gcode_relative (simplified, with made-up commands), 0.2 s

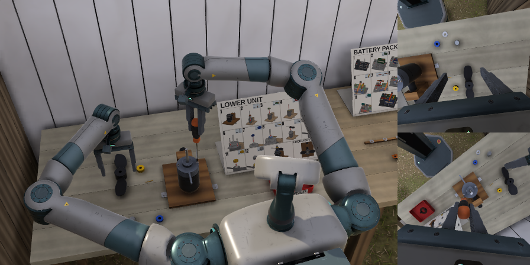R 565 87 1173, 0 1 -100, 75 66 0, 29. L 590 374 1027, 0 0 -100, 10 100 0, 98. Camera -557 356 2287, 69 -17 -70, -27 -96 -3

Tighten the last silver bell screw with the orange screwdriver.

T1 G91 G1 X0.1 Y2.9 Z0.3 A-0.4 B-0.2 C23.9 S0.2
